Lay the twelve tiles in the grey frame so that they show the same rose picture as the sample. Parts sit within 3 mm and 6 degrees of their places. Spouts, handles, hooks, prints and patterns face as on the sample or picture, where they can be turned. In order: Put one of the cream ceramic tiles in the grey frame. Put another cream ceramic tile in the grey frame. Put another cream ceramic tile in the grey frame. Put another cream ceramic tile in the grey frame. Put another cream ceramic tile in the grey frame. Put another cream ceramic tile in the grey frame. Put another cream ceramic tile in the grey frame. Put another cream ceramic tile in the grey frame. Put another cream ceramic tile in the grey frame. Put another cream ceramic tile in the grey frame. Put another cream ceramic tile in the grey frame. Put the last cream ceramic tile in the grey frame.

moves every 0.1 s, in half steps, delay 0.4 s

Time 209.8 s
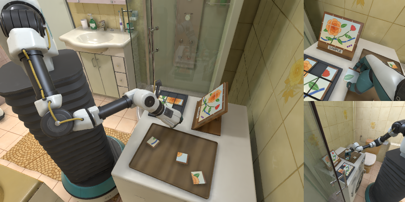C542 R518653390507592539593508465028t516516624i515573625m507544563r490542557l478542551e416612351

R560524563502498504500
R536522534
R512514512500500500500
hold
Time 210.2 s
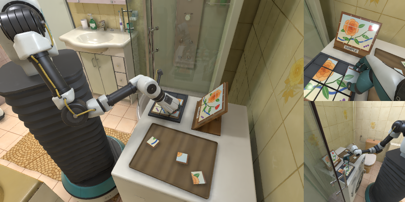C542 R523655412501591541593514467029t516516624i515573625m507545562r490542556l478542551e425619378

hold
hold
hold
hold
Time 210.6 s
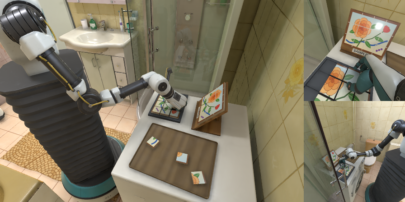C542 R530659418499591542593516468029t516516624i515573625m507545562r490542556l478542551e429618384

hold
R500496500
hold
R500496500
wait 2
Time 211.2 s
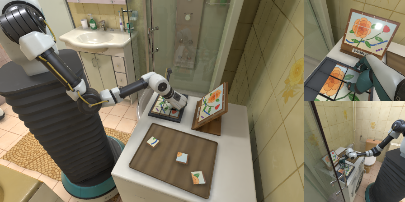C542 R530659418499591542593516467029t516516624i515573625m507545562r490542556l478542551e429618384

R500502500
R501508498
R500514500
R499512502
R497508501
hold
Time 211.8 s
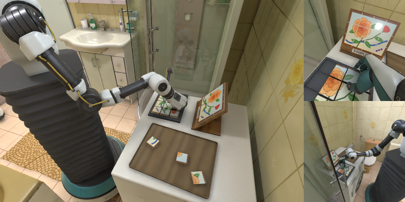C542 R530660418499591542593516467029t516516624i515573625m507545562r490542556l478542551e429618385

R497498501
hold
hold
hold
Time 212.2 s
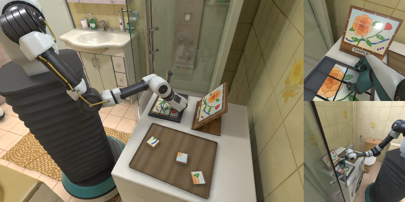C542 R531662418499591542593516467029t516516624i515573625m507545562r490542556l478542551e429618385

Rt500508499i501493499
R499500502t499500500i500499500
R499498502t500498500i500502500
R499494502t500496500i500504500
R497478501t500494500i500510500m500499503r500499502l500499501
R497460498500502500500t499495500i500511500m500499506r500497503l500498504
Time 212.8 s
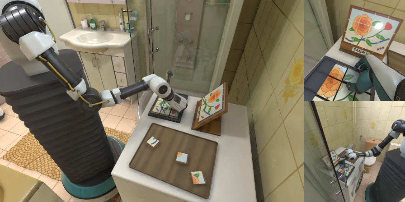C542 R531662418499591542593516467029t517515624i515574625m507545562r490542556l478542551e429618385

R495456481498512499500t499498500i500506500m500500507r500498506l500499503
R494464461498524499500t499501500m500500506r500499504l501499505
R490478428498542496500i500499500m500500506r500500503l501499504
R488484401496558495500r500500502l501499504
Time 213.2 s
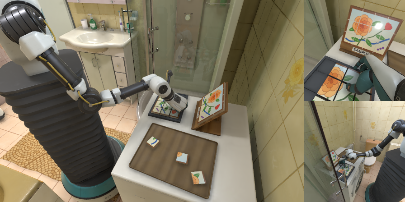C542 R531661418499591542593516467037t516510624i515580625m507545564r490542557l478541552e429618384

R484492385494568494500r500500502l500500502
R487494384494570494500m500500501r500500502l500500502
R487500384494570494500r500500502
R489502385493570496500r500500502
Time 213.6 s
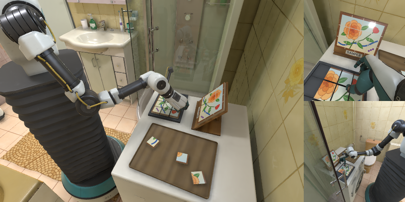C542 R530655408509591540585514450039t515510624i515584625m507544572r490540562l479539557e426618378

R488504387492570498500
R489506385492570498500
R490508386492570498500
R492510387492570498500
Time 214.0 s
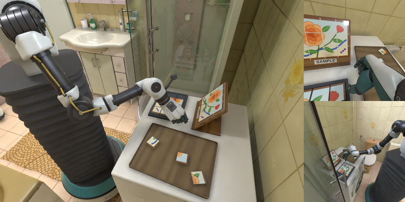C542 R529655386528592529555509417039t515510624i515584625m507544574r490540565l479539560e424617369

R492516392493570500500
R491520396493566500500
R493520423494548501500
R495516455497528501500
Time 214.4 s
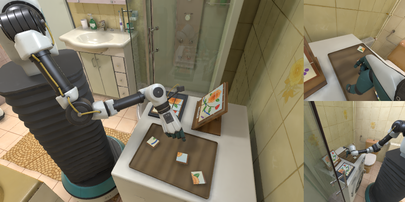C542 R528657363538592509513504401039t515510624i515584625m507544574r490540566l479539560e428614366

R496508483497512501500
hold
hold
hold
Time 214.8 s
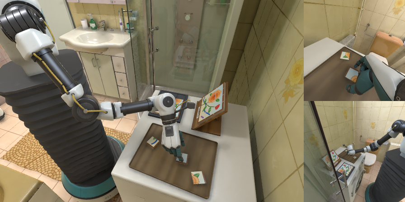C542 R527661344538592491475501403039t515510624i515584625m507544574r490540566l479539560e435611367

hold
hold
R501508503
R500518504
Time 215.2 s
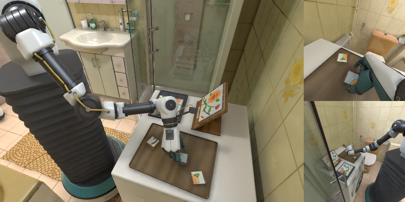C542 R527662343537592489472500404039t515510624i515584625m507544574r490540566l479539560e435611368

R500522504
R498516503
hold
R497502501
R497502501502500501500
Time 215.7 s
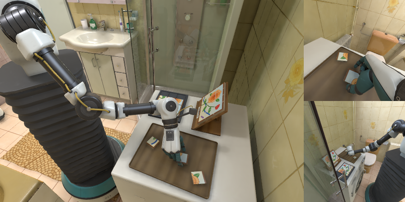C542 R527665343537592489472500404039t515510624i515584625m507544574r490540566l479539560e436611370

Rt499500500
hold
hold
R499500502t499511500i500488500
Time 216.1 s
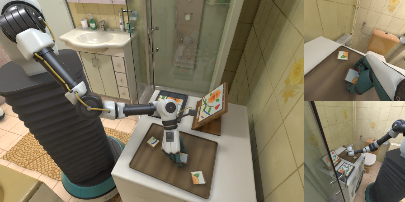C542 R527666343538592489472500404039t516510624i515584625m507544574r490540566l479539560e436611370

hold
R497498501t500511500i500488500
Rt499499500i500499500
R497494501t500504499i501494499r500500499l500500499
R497488501t500510498i501489498m500500497r500500497l500500497
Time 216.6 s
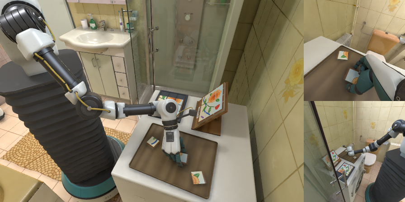C542 R527666343538592489472500404030t515515625i515576626m507544574r490540566l479539560e436611370

R497474501t501515497i502486497l501500497
R497462505498498499500t501514498m500500497r500500497
R500460519498492499500t501515498i502485497m500500497r500500497l501501497
R504462540500482500500i501485497m500500497
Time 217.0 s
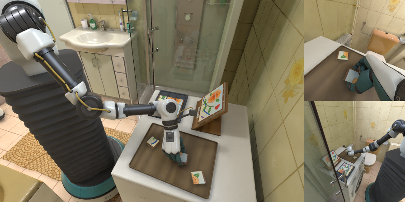C542 R527665343537592489472500404029t515516624i515575625m507544573r490540565l478539559e436611369

R509468574500468500500m500500497r500500497
R511474601500456500500m500500497r500501497l500500498
R512480618500450500500
R514482619500448500500m500500497r500501498l500500498
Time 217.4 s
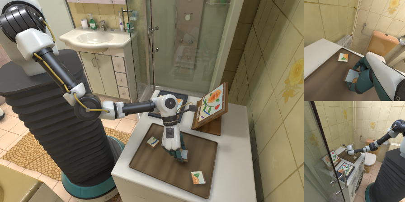C542 R527659346538592491477500403028t515516624i516574625m507544569r490540561l479540555e434611368

R515486620500446500500
R515488620501446498500
R515490620501446498500m500501498r499501499l500501499
R515492620501446498500
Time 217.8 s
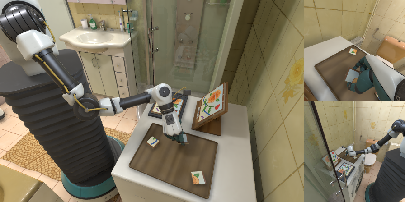C542 R529655367538592503507500400028t515516624i515574625m507544566r490541558l479540553e430616374

R515494620500446500500
R514496619500446500500r500501499l500501499
R515498620500446500500
R515500620501448498500
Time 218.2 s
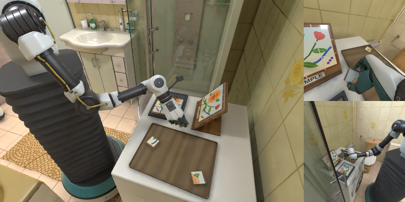C542 R532654390535592516542500409028t515516624i515574625m507545563r490542557l478541552e427619384

R515502620503448499500
R515506617502448501500
R516512618500446500500
R514518614500450500500
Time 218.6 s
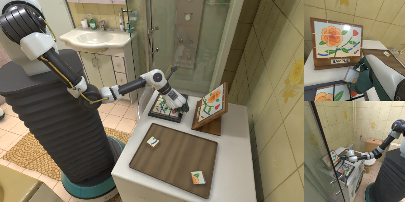C542 R535654413527592527570500429028t515516624i515574625m507545563r490542556l478542551e427619395

R510522586501462498500
R506520551501478498500
R500514519501490498500
hold
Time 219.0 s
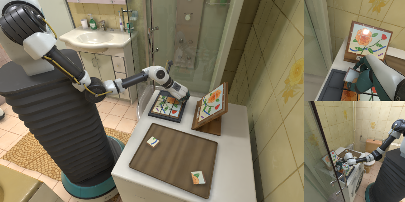C542 R538657436516592535590501457028t515516624i515574625m507545563r490542556l478542551e430616405

hold
hold
R497496501
R499500502
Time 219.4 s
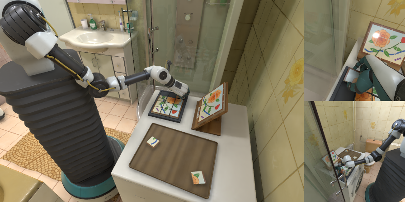C542 R538660443513592537594500467028t515516624i515574625m507545563r490542556l478542551e432615408

R500506504499500502500
R500510504
R498512503
R497508501
hold
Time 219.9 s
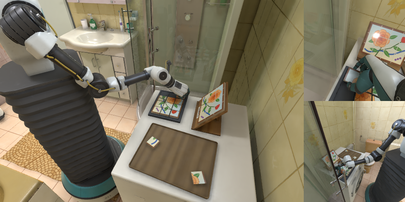C542 R538661443513592537594500466028t515516624i515574625m507545563r490542556l478542551e432615409

hold
hold
R497500501t501508499i501493499
Rt500501500i500499500
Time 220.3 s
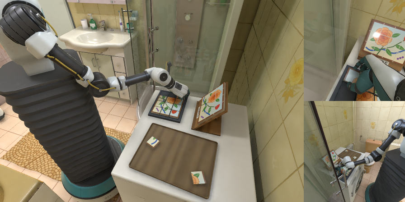C542 R539663443512592537594501466028t515516624i515574625m507545563r490542556l478542551e432615409

Rt500498500i500502500
R497494501t500496500i500504500
R497478501t500493500i500508500m500499503r500499502l500499501
R498460496i500509500m500499507r500497503l501497503
R493458481500506500500t500497500i500505500m500498507r500498506l500499504
R486466458500512500500m500499507l500499503
R478478425501522498500t500501500m500500505r500500503l500501504
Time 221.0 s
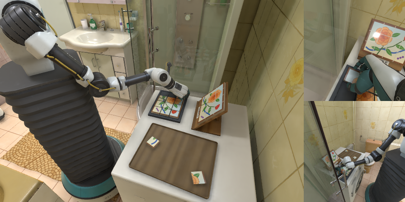C542 R538663443512592537594501466033t515513624i515577625m507545563r490542556l478542551e432615409

R475484400501528498500r500500502l501499504
R473490384501534498500r500500502l501499504
R476492382501534498500r500500502
R479494381501534498500r500500502
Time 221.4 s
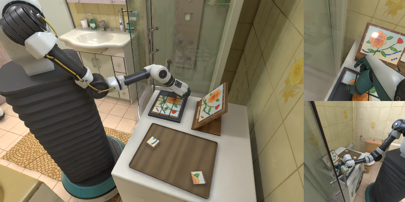C542 R537657438514592536592501462039t515509624i515584625m507543571r490540562l478540555e430617404

R482494381500534500500m499500501r500500502
R485496380500534500500
R486498381501534498500
R491500382501534498500
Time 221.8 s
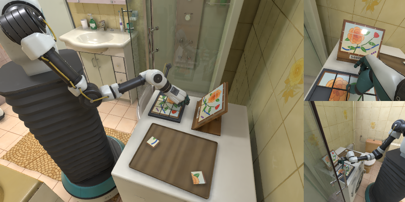C542 R534655416523592533582500443039t515510624i515584625m507544574r490540564l479539559e424620389

R494498381501534498500
R496500380500534500500
R498502381500534500500
R502502382500534500500
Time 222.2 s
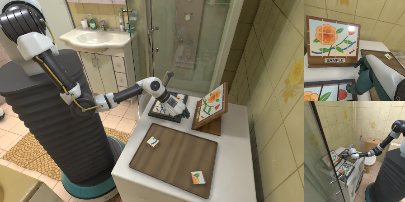C542 R532655393530591528567500426039t515510624i515584625m506544574r490540566l479539559e422619373

R506502379499534497500
R510504381499534497500
R511506382499534497500
R516506383498534499500
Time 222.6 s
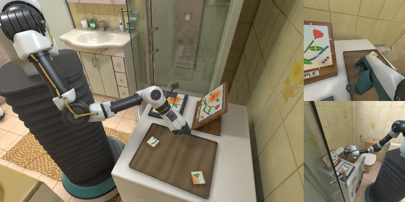C542 R532656370536591521550501413039t515510624i515584625m506544574r490540566l479539559e424613360

R516508386500534500500
R519510389500532500500
R518512398499530497500
R514514428498522499500
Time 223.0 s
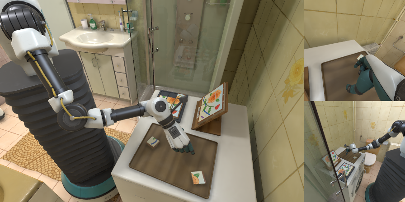C542 R535658346541590513529500404039t515510624i515584625m506544574r490540566l479539559e428607352

R508512460498512499500
R503506488
hold
hold
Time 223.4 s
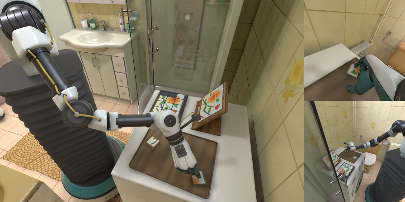C542 R539660325543590504509501400039t515510624i515584625m506544574r490540566l479539559e436604354

hold
R497496501
R497500501
R497510501
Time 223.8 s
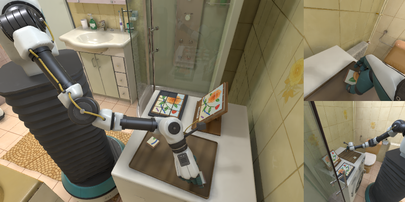C542 R540662322544590503506500400039t515510624i515584625m506544574r490540566l479539559e437603355

R498518503
R498518503
R498510503
hold
hold
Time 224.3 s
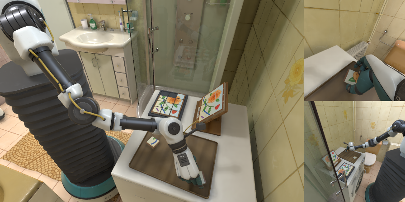C542 R540664322544590503506500400039t515510624i515584625m506544574r490540566l479539559e438604357

Rt499505500i500494500
Rt499511500i500488500
Ri500488500
R497496501t499511500i500488500
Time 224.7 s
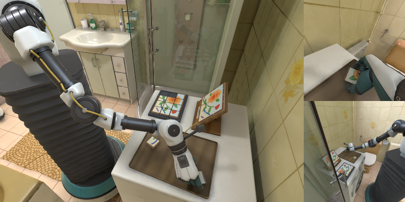C542 R540666322544590503506500400039t516510624i515584625m506544574r490540566l479539559e438604358

R497492501t499500500i500498500
R497486501t500505499i501493499m500500498r500501499l500500499
R497472501t501511498i502488497m501500497r500500497l501500497
R498462503t501514497i501486497
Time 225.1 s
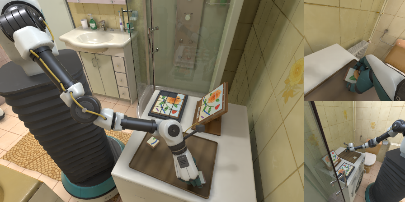C542 R540666322544590503506500400029t516516625i515576626m506544574r490540566l479539559e438604358

R497460517498496499500t501516497i501485497m500500497r500500497
R496466537498492499500m500500497r500500497l501500497
R491470572497482501500m500500497
R489474601497474501500m500500497r500500497
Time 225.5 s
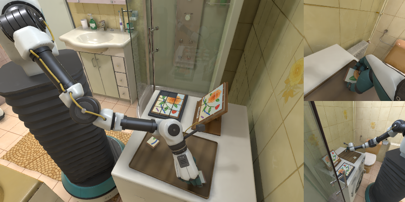C542 R539663322544590503506500400028t515516625i516574625m506544572r490540564l479539558e437603355

R487480621496468500500m500500497r500500497l500500498
R486482625496466500500
R486486625496464500500m500500497r500501498l500501498
R487486624497464498500
